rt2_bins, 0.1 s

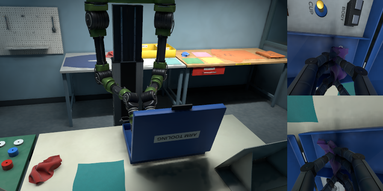R 551 -48 84, 21 6 -98, -98 -1 -21, 0, tips 0 -11 145, 12 4 146, -12 3 147. L 550 34 84, 21 -5 -98, 98 1 21, 0, tips 0 7 145, 12 -5 146, -12 -5 146. Base. Camera 1544 -248 864, -87 21 -44, 22 98 3

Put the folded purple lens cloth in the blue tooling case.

0 123 128 123 128 128 128 255 128 128 128 128 128 128 128 128 128 123 127 123 128 128 128 255 128 128 128 128 128 128 128 128 128 128 128 128
